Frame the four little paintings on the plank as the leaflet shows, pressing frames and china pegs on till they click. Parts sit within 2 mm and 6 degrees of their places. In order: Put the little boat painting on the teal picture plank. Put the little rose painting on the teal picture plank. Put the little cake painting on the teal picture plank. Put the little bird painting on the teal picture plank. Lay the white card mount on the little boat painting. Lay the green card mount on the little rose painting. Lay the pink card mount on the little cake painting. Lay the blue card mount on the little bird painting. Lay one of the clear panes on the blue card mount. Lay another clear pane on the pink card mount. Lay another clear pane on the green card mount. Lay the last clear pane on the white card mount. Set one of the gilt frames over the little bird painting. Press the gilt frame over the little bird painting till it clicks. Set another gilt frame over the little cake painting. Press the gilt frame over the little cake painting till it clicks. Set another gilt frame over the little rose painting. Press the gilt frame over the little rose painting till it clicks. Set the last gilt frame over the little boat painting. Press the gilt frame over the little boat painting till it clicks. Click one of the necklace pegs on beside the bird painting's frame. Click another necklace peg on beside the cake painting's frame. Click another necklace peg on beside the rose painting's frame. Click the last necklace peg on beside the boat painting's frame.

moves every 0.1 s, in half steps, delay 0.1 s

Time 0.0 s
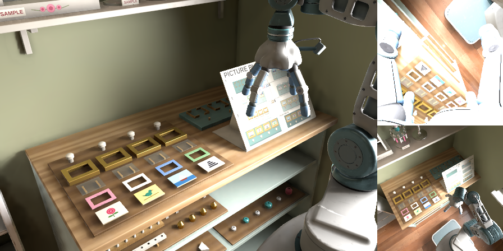C529 R555589442500600500424500434160t500407658i593500658m500593658r407500658e599533390

hold
R500494500
R500480500e502482501
R500464500e500464500
R498452499e502454501
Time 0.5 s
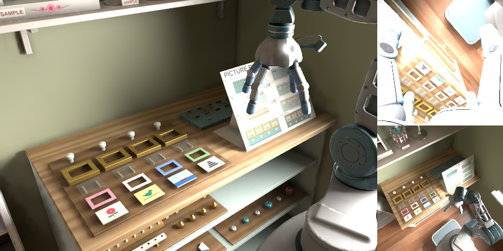C529 R555587442500600500424500434160t500407658i593500658m500593658r407500658e599532391

R500452500e502454501
R502458501e495456497
R500474500e495472497
hold
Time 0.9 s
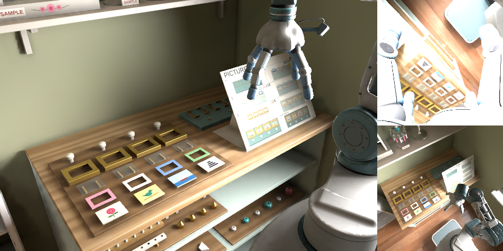C529 R555577442500600500424500434160t500407658i593500658m500593658r407500658e599522390

hold
hold
hold
hold
B500500499
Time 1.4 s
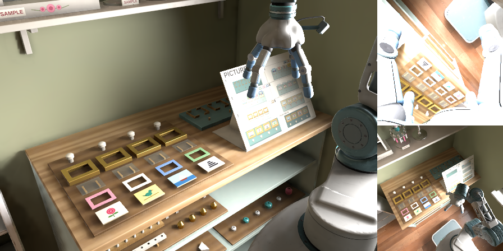C529 R555577442500600500424500434160t500407658i593500658m500593658r407500658e599521390

B501500494
B501500487
B502500479
B502500472
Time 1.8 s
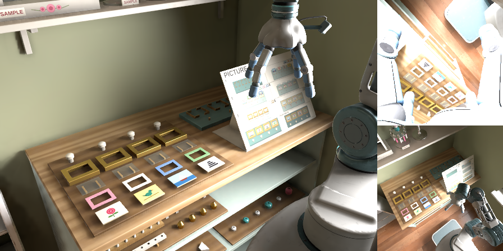C529 R557577443500600500423500436160t500407658i593500658m500593658r407500658e599521390

B503500465
B504500459
B505500454
B505500448
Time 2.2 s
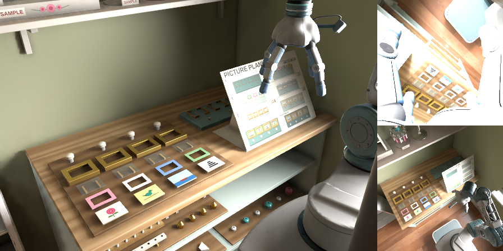C529 R567577447500600500416500446160t500407658i593500658m500593658r407500658e602521389

R502500501 B505500443
B505500438
B506500433
B507500429
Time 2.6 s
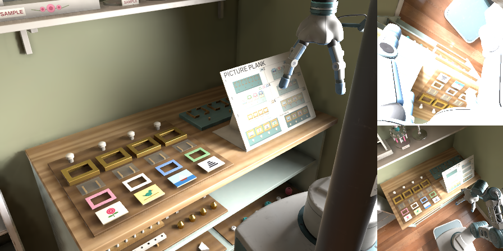C529 R586577450500600500407500464160t500407658i593500658m500593658r407500658e609521386

B507499426
B507499423
B507499421
B508499419
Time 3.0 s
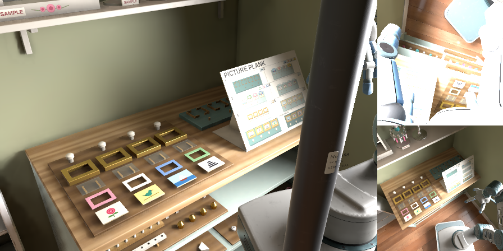C529 R605577449500600500401500484160t500407658i593500658m500593658r407500658e613521383

B508499418
B507499418
B507499419
B508499419
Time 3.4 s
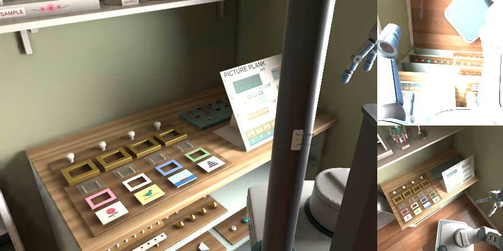C529 R627577443500600500400500510160t500407658i593500658m500593658r407500658e618521377

R500500500 B508499421
B507499423
B506499426
B506499429
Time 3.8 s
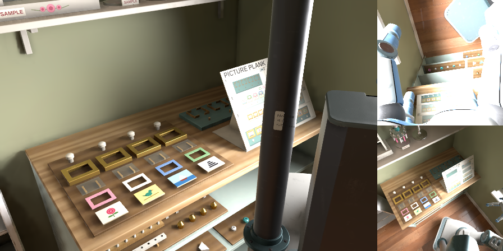C529 R646577432500600500406500534160t500407658i593500658m500593658r407500658e622521370

B506499434
B506499438
B505499443
B505499448
